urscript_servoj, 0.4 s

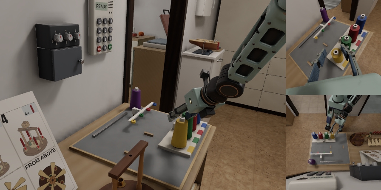R joints -87 48 -57 141 15 -13 -128, 468 105 150, 68 -24 -69, -32 -95 1, 60. Torso joints 369. Base. Camera 4 717 499, 69 -63 -35, -65 -76 8
servoj([-1.5157, 0.8412, -0.9949, 2.4539, 0.2551, -0.2315, -2.2282])
rq_move(144)
set_torso([0.369])
set_base([0.000, 0.000, 0.0000])

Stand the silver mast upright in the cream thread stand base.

servoj([-1.3203, 0.6460, -0.9300, 2.4840, -0.0454, -0.4136, -2.3810])
